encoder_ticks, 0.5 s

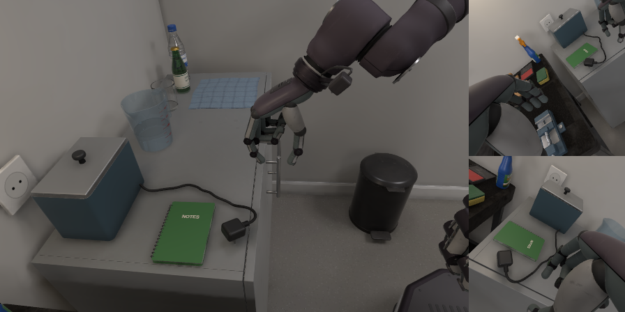R joints -14 33 9 99 -63 31 69, 699 -41 145, 0 14 -99, 100 -5 -1, 24, tips 15 13 140, 15 69 141, 6 35 80, -9 32 70, -23 31 63. L joints 0 -14 16 126 -36 40 33, 476 226 270, 0 0 -100, -100 0 0, 114, tips 15 24 137, 21 -109 141, 4 -109 141, -13 -110 136, -28 -111 118. Torso joints 480. Camera 690 386 501, 16 -76 -63, -99 -13 -9
1893,2421,2147,3170,1333,2398,2834,24,15,13,140,15,69,141,6,35,80,-9,32,70,-23,31,63,2043,1887,2235,3484,1640,2509,2423,114,15,24,137,21,-109,141,4,-109,141,-13,-110,136,-28,-111,118,480

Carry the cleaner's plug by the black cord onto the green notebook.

1861,2550,2078,3096,1263,2320,2933,23,15,14,139,16,70,140,6,35,79,-9,32,69,-22,31,63,2042,1886,2235,3484,1641,2509,2422,114,15,24,137,21,-109,141,4,-109,141,-13,-110,136,-28,-111,118,480
